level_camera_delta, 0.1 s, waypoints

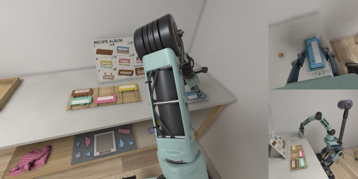R 390 527 556, 56 82 13, 22 0 -98, 64. Base. Camera 579, 0 68 74, 100 0 0

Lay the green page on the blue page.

R450470500500500500510 B500500500
